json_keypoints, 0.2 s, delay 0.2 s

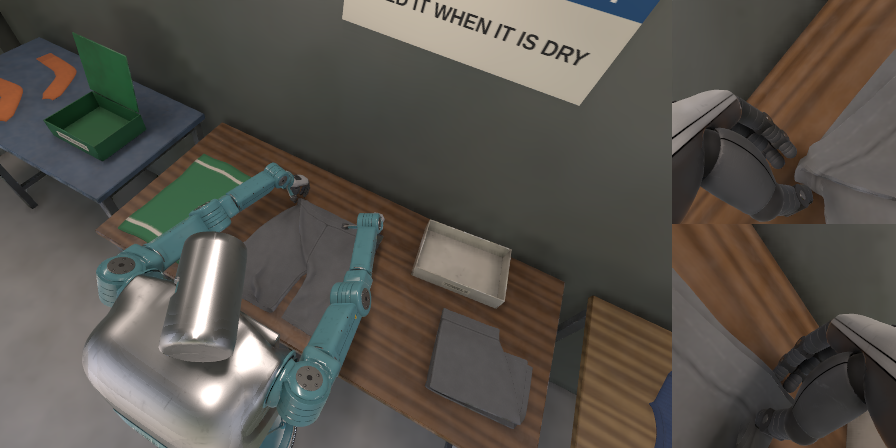R 728 -163 35, 2 -17 -99, 100 9 0, 30, tips 15 25 124, 21 69 125, 4 69 125. L 731 169 35, 0 0 -100, -98 20 0, 29, tips 15 -25 124, 21 -69 125, 4 -69 125. Base. Camera -60 -299 1166, 54 20 -81, 47 -88 10
{"right": {"points": [726.0, -142.6, 153.2, 703.3, -165.5, 34.9, 752.6, -160.8, 34.9], "thumb": [14.9, 24.6, 124.4], "index": [21.3, 69.2, 125.5], "middle": [4.1, 69.2, 125.3]}, "left": {"points": [730.8, 168.5, 154.9, 706.5, 173.8, 34.9, 754.9, 163.8, 34.9], "thumb": [15.0, -24.8, 124.3], "index": [21.1, -69.3, 125.5], "middle": [3.9, -69.2, 125.2]}, "base": [0.0, 0.0, 0.000]}

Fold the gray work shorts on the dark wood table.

{"right": {"points": [719.1, -167.0, 201.0, 692.1, -183.4, 81.4, 751.1, -172.1, 81.6], "thumb": [14.9, 19.0, 124.4], "index": [21.3, 73.8, 125.5], "middle": [4.1, 74.8, 125.3]}, "left": {"points": [720.9, 179.8, 201.0, 692.1, 188.1, 81.1, 749.9, 172.7, 81.0], "thumb": [15.0, -19.3, 124.3], "index": [21.1, -74.0, 125.5], "middle": [3.9, -74.9, 125.2]}, "base": [-0.1, 0.0, 0.000]}
